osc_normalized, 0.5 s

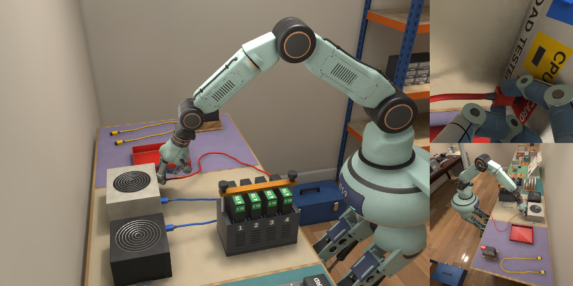R 642 -122 57, 38 -12 -92, 90 -20 39, 23, tips 0 28 101, 16 -1 142, -14 4 144. Base. Camera 688 898 757, -18 -85 -49, -98 22 -2

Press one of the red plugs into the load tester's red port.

[0.007, 0.001, 0.001, 0.003, -0.031, 0.016, 0.88, 0.000, 0.000, -0.006, 0.005, 0.006, 0.002, -0.006, -0.001, 0.017, 0.000, 0.000, 0.000]
